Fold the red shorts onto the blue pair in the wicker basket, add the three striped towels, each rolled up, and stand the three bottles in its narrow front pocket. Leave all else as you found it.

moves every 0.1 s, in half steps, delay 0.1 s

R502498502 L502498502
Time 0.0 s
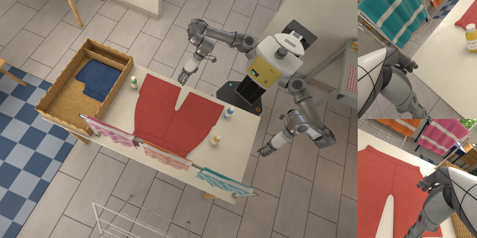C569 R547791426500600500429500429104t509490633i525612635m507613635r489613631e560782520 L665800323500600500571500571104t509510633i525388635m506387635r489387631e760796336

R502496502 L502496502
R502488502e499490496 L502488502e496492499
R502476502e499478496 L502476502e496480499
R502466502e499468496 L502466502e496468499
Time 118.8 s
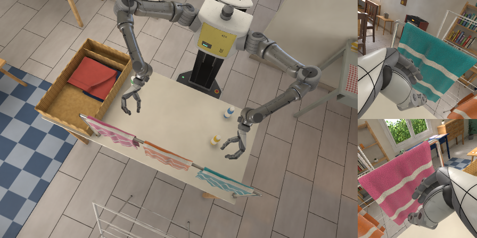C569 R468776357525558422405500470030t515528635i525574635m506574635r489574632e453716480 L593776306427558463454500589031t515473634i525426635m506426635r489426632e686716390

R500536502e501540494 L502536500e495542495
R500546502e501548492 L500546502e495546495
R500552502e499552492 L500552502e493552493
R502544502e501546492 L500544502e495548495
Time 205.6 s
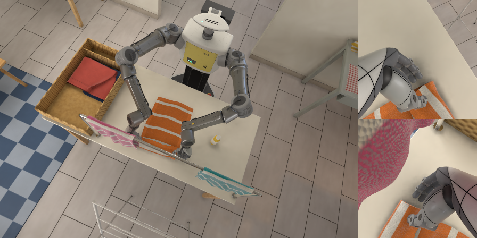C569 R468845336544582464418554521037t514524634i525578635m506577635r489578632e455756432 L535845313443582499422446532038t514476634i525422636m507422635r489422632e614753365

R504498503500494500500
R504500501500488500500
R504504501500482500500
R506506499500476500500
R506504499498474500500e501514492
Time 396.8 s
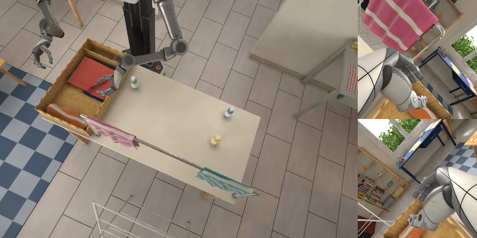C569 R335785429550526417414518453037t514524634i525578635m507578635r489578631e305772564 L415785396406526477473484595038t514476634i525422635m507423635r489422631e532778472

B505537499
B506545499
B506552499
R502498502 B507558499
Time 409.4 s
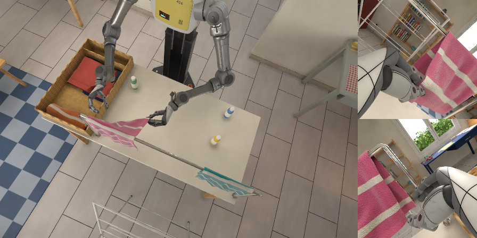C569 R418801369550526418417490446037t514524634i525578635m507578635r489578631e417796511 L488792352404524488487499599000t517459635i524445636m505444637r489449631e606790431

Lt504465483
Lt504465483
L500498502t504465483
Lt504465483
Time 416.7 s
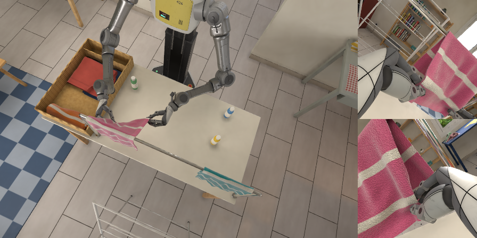C569 R434805352572524435434495425002t518544633i525561635m506563635r489557632e417789491 L488792352404524488487499599000t517459635i524445636m505444637r489449631e606790431

R495484546500510498500t503528487 Lt504465483
R496482544500510498500t503528487m499489496 Lt504465483
R496480542500510498500t503528486i496482492r500499500 Lt504465483
R496478540500508498500t503528486 Lt504465483
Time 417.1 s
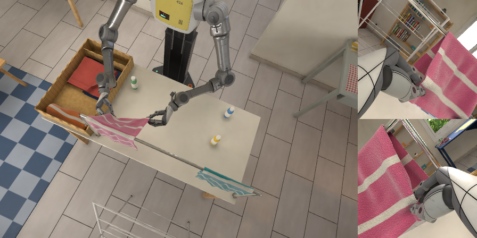C569 R432801362566524429428497431002t518544633i525561635m506563636r489557632e413791501 L488792352404524488487499599000t517459635i524445636m505444637r489449631e606790431

R500476540500508498500t503528487m500489495 Lt504465483
R502474541500508498500t503528487i498481492 Lt504465483
R502474541500508498500t503528487 Lt504465483
R503472539500506498500t503528487 Lt504465483
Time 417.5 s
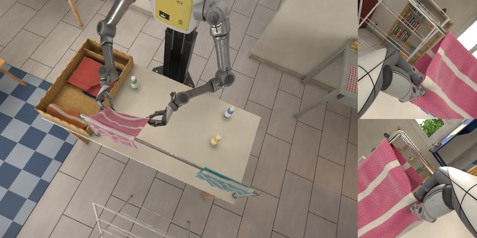C569 R432796370562524425423498436001t518545633i523562636m506562636r489556632e409791510 L488792352404524488487499599000t517459635i524445636m505444637r489449631e606790431

R501474533502506498500t503528487m500489495 Lt504465483
R503478525500506498500t503528487r500499500 Lt504465483
R502486514t503528487i498480492 L502498502t504465483
R501494506500500500500t503528486 Lt504465483
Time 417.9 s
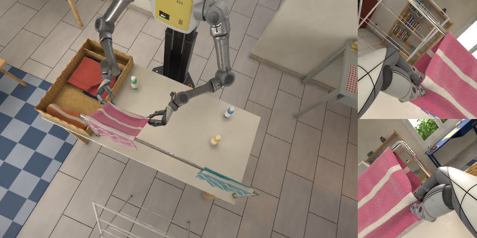C569 R432792375559524423421500439001t518545633i523562636m506563636r489555632e406790514 L488792352404524488487499599000t517459635i524445636m505444637r489449631e606790431

Rt503528486i499479491 Lt504465483
Rt503528486i499479491m500488494 Lt504465483
Rt503528486 Lt504465483
Rt503529486r500499500 Lt504465483
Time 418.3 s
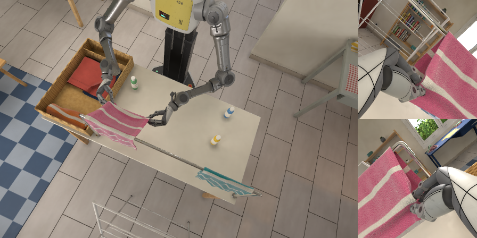C569 R432792375559524423421500439001t518545633i524561636m507563636r489555632e406789514 L488792352404524488487499599000t517459635i524445636m505444637r489449631e606790431

Rt503529486 Lt504465483
Rt503529486 Lt504465483
Rt503529486 Lt504465483
Rt503529486 Lt504465483
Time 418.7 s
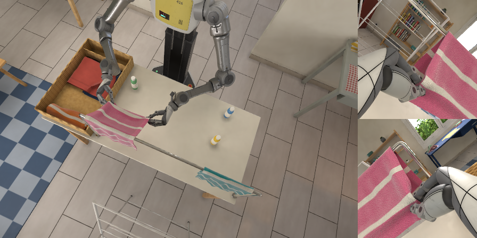C569 R432792375559524423421500439001t518545633i523561636m507563636r489554632e406789514 L488792352404524488487499599000t517459635i524445636m505444637r489449631e606790431

Rt503529486 Lt504465483
R501494504497498504500t503529486 L502496502496502499500t504465483
R501490506493496507500t503529486 L503490505490504499500t504465483
R503486510488494514500t503529486 L505484509482506497500t504465483
R502480512483490520500t503529486 L506480513474510498500t504465483
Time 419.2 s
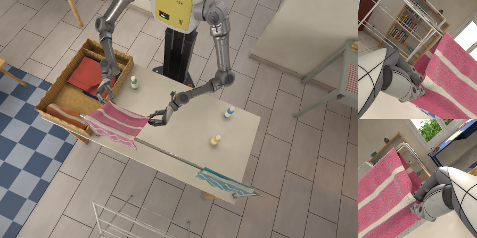C569 R433790376560524424423492437001t518545633i523561636m507563636r489554632e407791516 L489790353404524489490507599000t517459635i524445636m505444637r489449631e606791432

R504476513481488521500t503529486 L506478513470512498500t504465484
R504476513480488523500t503529486 L506476513468514497500t504465484
R504476513480488523500t503529486 L507476511468514497500t504465484
R504476513479486523500t503529486 L507476511468512497500t504465484
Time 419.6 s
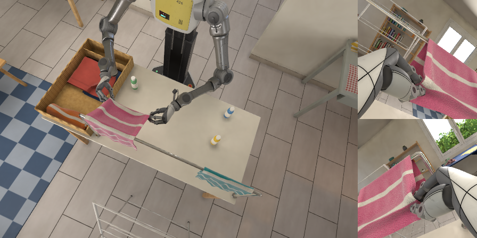C569 R434785378563525426432470433001t518545633i523561636m507562636r489554632e412795518 L490785355403524492500530595000t517459635i524445636m505444637r489449631e604795438

R504474513479486523500t503529486 L506474513468512499500t504465484
R502474512479488521500t503529486 L504474513470512500500t504465483
R502474512479488521500t503529486 L505474511470512500500t504465483
R502472512477488523500t503529486 L507472511468512499500t504465483
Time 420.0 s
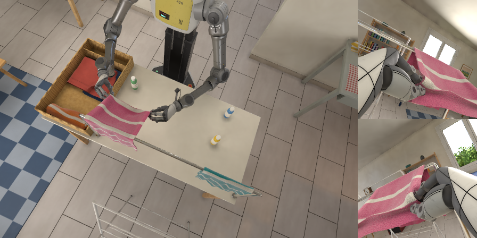C569 R435780381565525428446449433001t518545633i523562636m507562636r489554632e419799517 L490780358403524495509552585000t517458635i524445636m505444637r489449631e599799443

R502470512477488521500t503529486 L507472511468512499500t504465483
R505472511479488521500t503529486 L505472511470514500500t504465484
R505470511479488523500t503529486 L505470509470514500500t504466484
R503468510477488523500t503529486 L505470509469512502500t504466484e475502490
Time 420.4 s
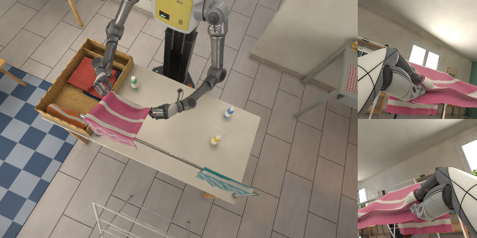C569 R436774383567525430463430439001t518545633i523562636m507562636r489554632e422800515 L491774360403525499517570569000t517458635i524445636m505445637r489449631e595800443

R503470510477488521500t503529486 L505470509469512502500t504466484e475500488
R503470510477488521500t503529486 L505468509468512499500t504466484e480494481
R503466508477488521500t503529486 L505466509468512499500t504466484
R503466508477486521500t503529486e494490469 L505466509469512502500t504466484
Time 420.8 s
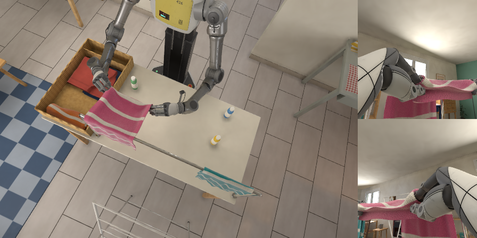C569 R436768384569524432480416450000t518545633i523562636m507562636r489554632e422799510 L492768361403525501522584549000t517457635i524445636m505445637r489449631e591800440

R501466508477486521500t503528486 L505468507469514502500t504466484
R503466508477488521500t503529486 L505466507469514502500t504466484
R501466508477488521500t503529486 L505464509469512502500t504467484
R503462508477488521500t503529486m499489495 L503464508467512503500t504466484
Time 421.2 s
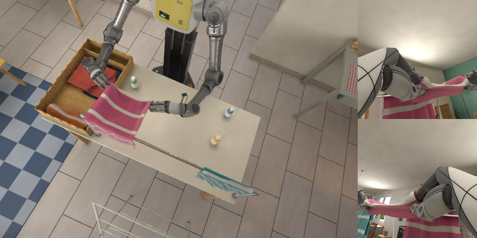C569 R437761386572524434499406465000t518545633i523562636m507562636r489554632e420796505 L493761363403524504524593526000t517457635i524445636m505445637r489449631e590797434

R503462508477488521500t503528486 L505464507467512503500t504466483
R503464508477488521500t503528486 L505462507469512502500t504467483
R503464508475488519500t503529486 L503462507469512502500t504467483
R501462508475488519500t503529486 L503462508469512504500t504467483
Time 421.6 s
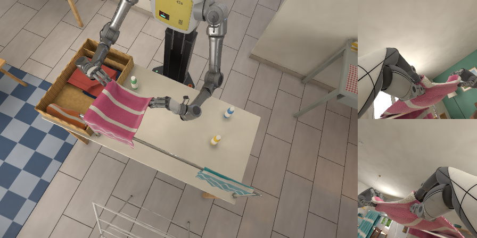C569 R438754387574523436516403483000t518545633i523562636m507561636r489554632e416792499 L493754364403524507524597500000t517457635i524445636m505445636r489449631e588792427

R501460508475488521500t503529486 L503462508469512504500t504467484
R501460508475488521500t503528486 L503462507469512504500t504467484
R503460508475488519500t503528486 L503460507469512504500t504467484
R503460507475490519500t503528486 L505458507469510504500t504467484
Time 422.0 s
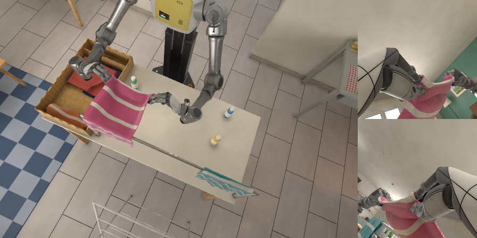C569 R438745388576522439531405504000t518545633i523562636m507561636r489554632e412786492 L494746365403523510520595475000t517457635i524445636m505446636r489449631e586787419

R501460506475490521500t503528486 L505458507469510504500t504467484
R501458508475488521500t503528486e486464460 L503458507467512503500t504467484
R501464506479490517500t503528486 L503464505471510502500t504467484
R501472504484494512500t503528486 L503472505479508503500t504467484
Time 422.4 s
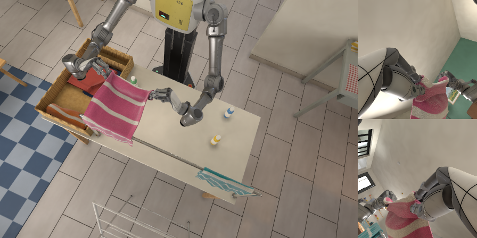C569 R438738389577522440543413523000t518545633i522562636m507561636r489554632e408779485 L494738366403523512515587453000t517457635i524445636m505446636r489449631e585780412

R501482506491496507500t503528486 L503482505488504502500t504467484
R499492506495498503500t503528486 Lt504467484
Rt503528486 L502496502t504467484
Rt503528486 Lt504467484
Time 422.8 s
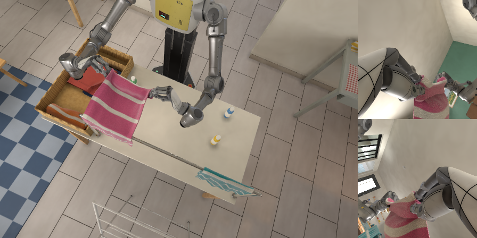C569 R438735390577522440546416528000t518545633i522562636m507561636r489554632e408778484 L494735366403522512513584448000t517457635i524445636m505446636r489449631e584778410

Rt503528486 Lt504467484
Rt503528486 Lt504467484
Rt503528486 Lt504467484
Rt503528486 Lt504467484
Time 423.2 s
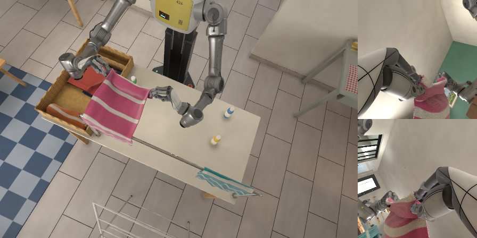C569 R438735389577522440546416528000t518545633i522562636m507561636r489554632e408778484 L494735366403522512513584448000t517457635i524445636m505446636r489449631e584778410

Rt503528486 Lt504467484
Rt503528486 Lt504467484
R500498502498498502500t503528486 L502498502496502499500t504467484
R500498502489496508500t503528486 L502498502486504502500t504467484e484488488
R499500504477494519500t503528486 L502498502471506504500t504467484
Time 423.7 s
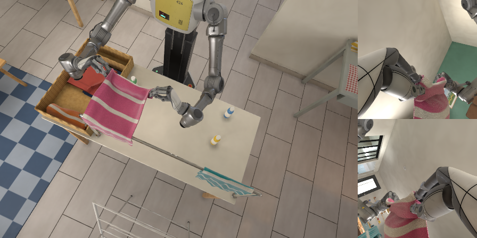C569 R438735389577522441548418532000t518545633i522562636m507561636r489554632e407776482 L494735366403522512511582443000t517457635i524445636m505446636r489449631e583777409

R499500504465490529500t503528486 L502500502455510506500t504467484
R501498504457486534500t503528486 L504498503445514506500t504467484
R500498502452486536500t503528486 L504498503441514506500t504467484
R500498502452486538500t503528486 L504498503441514506500t504467484
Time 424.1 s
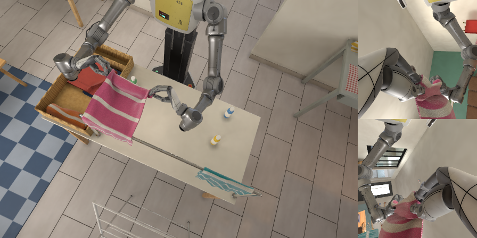C569 R438735389577521440560445558000t518545633i522562636m507561636r489554632e404768477 L494736366403522512502554416000t517456634i524445636m505446636r489449631e581770403

R501496504452486540500t503528486 L504496503439514505500t504468484
R499498506452486540500t503528486 L504496503439514505500t504468484
R499498506454486540500t503528486 L504498503439514505500t504468484
R499498504454486538500t503528486 L504498501439514505500t504468484
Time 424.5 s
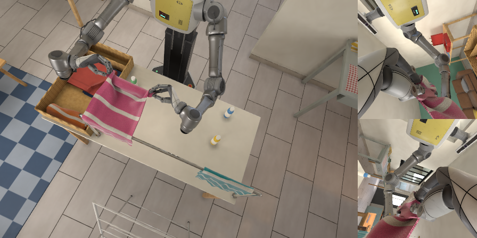C569 R439735389577521440563489577000t518545633i522562636m507561636r489554632e400759472 L494735366403521512490511401000t517456634i524444636m505446636r489449631e581760397

R497498504454486538500t503528486e473452494 L504498501441514506500t504468484
R499498504452486540500t503528486 L504496503439514505500t504468484e519454479
R497498506452486540500t503528486e467452507 L503498505439514505500t504468484i495522490e527450480
R497498506452486540500t503528486 L506496503439514505500t504468484e536450485
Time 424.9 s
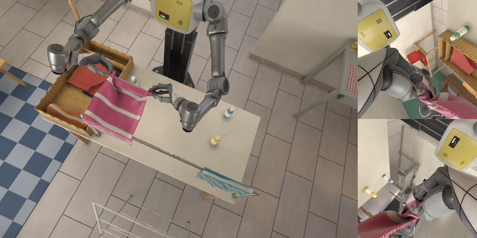C569 R439735389578521441551534579000t518545633i522562636m507561635r489554632e394750473 L494735366403522513480466408000t517456634i525444636m505446636r489449631e585752393

R499498506452488540500t503528486 L504498503439514505500t504468484
R499498506452488538500t503528486 L504498501439512505500t504468484
R497500504454486538500t503528486 L504498501440512508500t504468484
R497500504454486538500t503528486 L504498501440514508500t504468484
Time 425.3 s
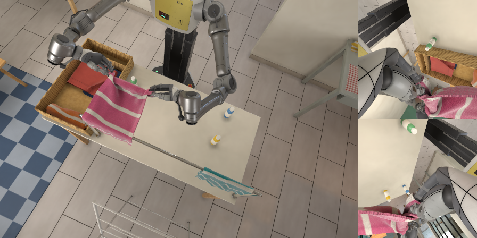C569 R439735389578522441528572563000t518545633i522562636m507561635r489554632e389745476 L494735367403522513475428435000t517456634i526444636m505447636r489449631e591746392

R497498504452488538500t503528486 L506498501439514505500t504468484
R497498506450488539500t503528486 L506498501439512505500t504468484
R499500506452488540500t503528486 L504498503438512507500t504468484
R497500506452488538500t503528486 L504498501438512507500t504468484
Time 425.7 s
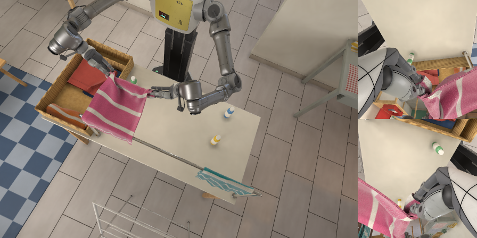C569 R439735389577522441499594533000t518545633i522562636m507561635r489554632e385743482 L494735367403522513475406477000t517456634i526445636m505447636r489449631e598743392

R497498504452486538500t503528486 L506498501440512508500t504468484
R497498504452486538500t503528486 L504498501440514508500t504468484
R497500504452488538500t503528486 L504500501438514507500t504468484
R499500504450488537500t503528486 L504498503438512507500t504468484e530516516
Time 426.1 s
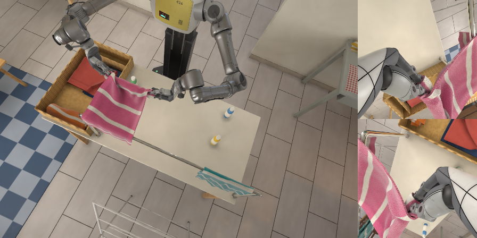C569 R439735389578523441470595497000t518546633i522562636m507561635r489554632e382744488 L494735366404523513481405524000t517456634i526445636m505447636r489449631e605744395

R499498504450488537500t503528486 L504498503440512510500t504468484
R499498504450488535500t503528486 L504498503440514510500t504468484
R499500504450486537500t503528486 L504500503438514507500t504468484
R499500504450486537500t503528486 L504500503438512507500t504468484
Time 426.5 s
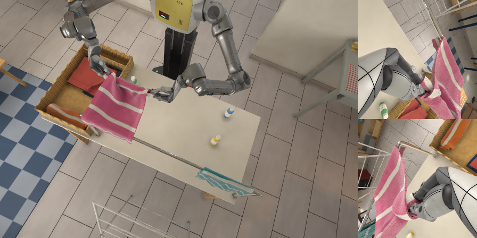C569 R439735389578523441448575460000t518546633i522562636m507561636r489554632e380747497 L494735366404523513491425565000t517456634i526445636m505447636r489449631e612747399

R499498504450488535500t503528486 L504498503440512510500t504468484
R499498504450488535500t503527486 L502498502440514510500t504468484
R499500504450488535500t503527486e507538537 L502498502438514509500t504468484e522536531
R499500504450486537500t503527486e515552535 L502498502438514509500t504468484e513550536
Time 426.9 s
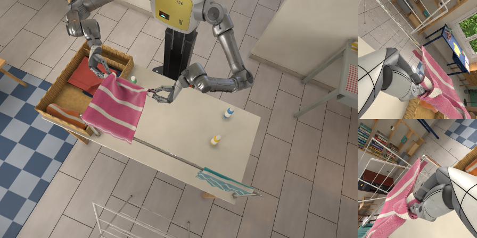C569 R438735389577523441437539433000t518546633i522562636m507561636r489554632e380753505 L494735366404523513503461592000t518456634i526445636m505447635r489449631e618753405

R499500504450486537500t503527487 L502500502440514510500t504468484
R499500504453488534500t503527487 L502500502444512510500t504468485
R501500504462490525500t503527487 L504500503454510508500t504468485
R501498504473494516500t503527487 L504498503469506506500t504469485
